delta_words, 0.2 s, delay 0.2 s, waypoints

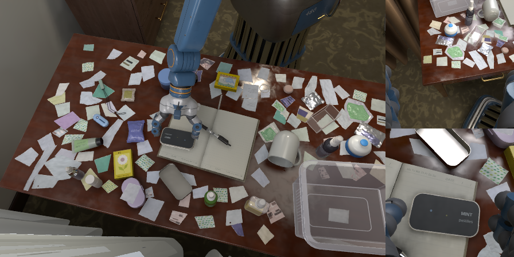R -81 748 303, -15 77 -62, -99 -9 13, 91, tips 0 -58 116, 15 56 118, -15 56 118. L 607 506 593, -28 64 -72, -93 0 36, 115, tips 0 72 116, 15 -71 117, -15 -71 117. Camera 825, -4 92 38, 100 4 0

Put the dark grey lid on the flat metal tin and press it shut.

R down 30t500500500i500500500m500500500 L right 0
